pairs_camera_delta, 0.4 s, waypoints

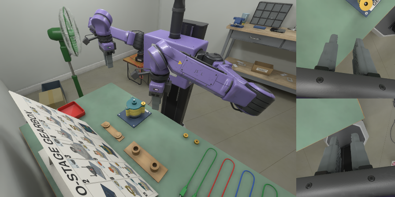R -212 -187 756, -3 77 64, -53 -56 64, 22. L 35 22 577, -3 77 64, 26 -61 75, 29. Camera 501, 3 -77 -64

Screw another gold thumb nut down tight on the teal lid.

R: position x=+0 y=+0 z=+0 rotation rx=+0.3 ry=+0.3 rz=+0.3 | L: position x=+79 y=+49 z=-23 rotation rx=+1.3 ry=-34.6 rz=-29.3
